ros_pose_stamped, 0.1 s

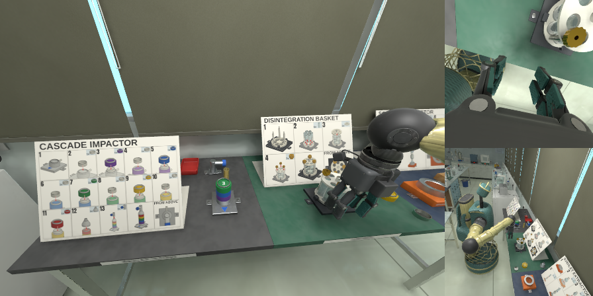R 456 -291 122, 1 2 -100, 23 -97 -2, 58. Base. Camera 139 11 472, 85 12 -51, 14 -99 0
pose: {position: {x: 0.4558, y: -0.2908, z: 0.1220}, orientation: {x: -0.993, y: -0.115, z: -0.004, w: 0.009}}
gripper: {position: 0.0582}
base: {forward: 0.0000, left: 0.0000, turn_left: 0.000}

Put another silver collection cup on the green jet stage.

pose: {position: {x: 0.4637, y: -0.3454, z: 0.1180}, orientation: {x: -0.993, y: -0.114, z: -0.002, w: 0.002}}
